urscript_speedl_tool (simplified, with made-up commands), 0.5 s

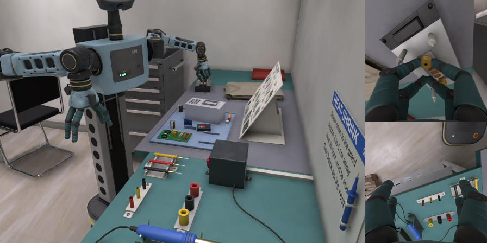R -305 382 792, 0 100 0, 60 0 80, 112, tips 19 -66 131, 19 66 131, -19 66 131, -19 -66 131. L 140 534 1847, 14 97 17, -78 1 62, 13, tips 19 14 130, 19 -15 130, -19 -4 131, -19 7 130. Base. Camera 602, -1 42 91, 100 2 0

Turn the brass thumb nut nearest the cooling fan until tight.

right: speedl(in_tool([0.000, 0.001, 0.000, 0.00, 0.00, 0.00]), a=5)
right: rq_move(0)
right: set_thumb([0.000, 0.000, 0.000])
right: set_index([0.000, 0.000, 0.000])
right: set_middle([0.000, 0.000, 0.000])
right: set_ring([0.000, 0.000, 0.000])
left: speedl(in_tool([-0.001, 0.000, -0.002, 0.00, 0.00, 0.00]), a=5)
left: rq_move(178)
left: set_thumb([0.000, 0.039, 0.009])
left: set_index([0.000, -0.045, 0.013])
left: set_middle([0.000, -0.057, 0.015])
left: set_ring([0.000, 0.049, 0.014])
set_base([0.000, 0.000, 0.000])
